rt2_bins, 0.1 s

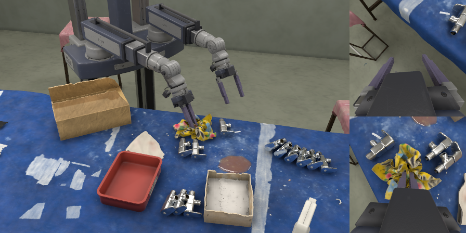R 667 -52 21, 54 10 -84, 19 -98 0, 9. L 605 209 25, 57 4 -82, 7 -100 0, 80. Camera 1550 -708 885, -68 43 -60, 54 84 -1

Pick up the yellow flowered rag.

0 128 128 128 128 128 128 241 128 128 128 128 128 128 0
